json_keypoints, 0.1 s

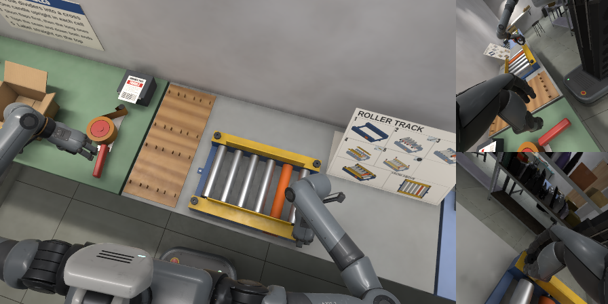R 318 -383 96, 0 0 -100, -100 0 0, 20, tips 17 28 123, 25 63 125, 6 65 124, -14 43 56. L 400 382 210, 1 0 -100, 0 100 0, 43, tips 17 -17 124, 26 -76 125, 6 -76 125, -13 -40 66. Base. Camera 121 -177 1221, 35 8 -93, 21 -98 -1
{"right": {"points": [317.2, -383.2, 215.6, 337.5, -383.4, 95.7, 297.9, -383.3, 95.5], "thumb": [16.5, 28.2, 123.3], "index": [25.0, 63.5, 124.6], "middle": [5.6, 65.0, 124.3], "ring": [-13.6, 42.7, 56.2]}, "left": {"points": [399.3, 381.3, 329.8, 400.1, 413.4, 209.9, 399.9, 350.4, 209.6], "thumb": [16.8, -16.9, 123.5], "index": [26.2, -76.4, 124.6], "middle": [5.6, -76.3, 124.8], "ring": [-13.1, -40.4, 66.3]}, "base": [0.0, 0.0, 0.000]}

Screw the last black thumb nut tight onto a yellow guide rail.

{"right": {"points": [317.3, -383.3, 210.5, 330.2, -383.3, 90.6, 305.4, -383.3, 90.5], "thumb": [18.5, 45.1, 118.2], "index": [24.0, 55.5, 122.3], "middle": [5.6, 57.6, 121.3], "ring": [-13.4, 42.1, 56.6]}, "left": {"points": [399.1, 381.5, 329.7, 399.9, 413.5, 209.9, 399.7, 350.6, 209.6], "index": [26.1, -76.2, 124.6], "ring": [-13.3, -40.3, 66.1]}}
